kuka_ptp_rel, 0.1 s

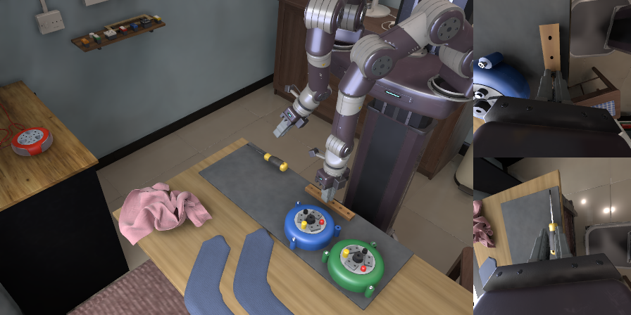R joints -18 32 68 102 -134 42 69, 285 -227 127, 30 -40 -87, -95 -6 -30, 16. L joints -29 53 53 73 24 0 80, 329 38 35, 1 0 -100, -96 26 -1, 8. Torso joints 870. Base. Camera 1125 474 976, -50 -55 -67, -74 67 0

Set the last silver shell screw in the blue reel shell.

R: GRIP(15.2)
L: PTP_REL {A1 0.00, A2 -1.97, A3 -0.26, A4 2.21, A5 0.09, A6 0.01, A7 -0.08}
L: GRIP(0.0)
